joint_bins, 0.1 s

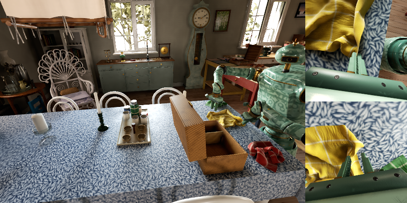R joints 115 30 -107 97 123 -91 74, 548 -130 55, 0 0 -100, 31 -95 0, 30. L joints 76 44 -74 131 99 -89 19, 401 71 30, 1 -42 -91, -100 -1 -1, 2. Torso joints 181. Base. Camera 1156 922 683, -6 -90 -44, -100 9 -3

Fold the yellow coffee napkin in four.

132 130 131 131 134 122 119 69 128 128 128 128 128 128 128 0 128 128 128 128
